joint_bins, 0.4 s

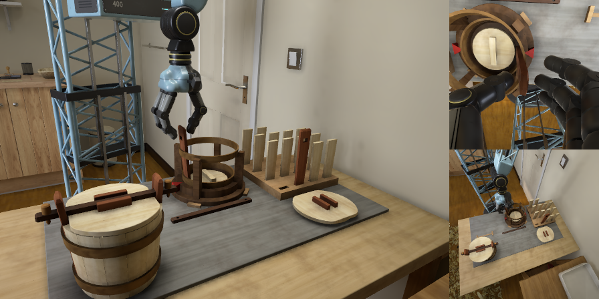R joints -17 60 -29 131 109 26 2, 489 -83 222, 2 -1 -100, -35 -94 0, 30, tips 0 -27 175, 30 37 178, 0 26 178, -30 36 178. Torso joints 865. Base. Camera 1130 -681 471, -59 73 -34, 77 63 3

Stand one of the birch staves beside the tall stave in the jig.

127 119 125 132 114 126 133 52 128 128 128 128 128 128 128 128 128 128 128 128 128 128 128 128
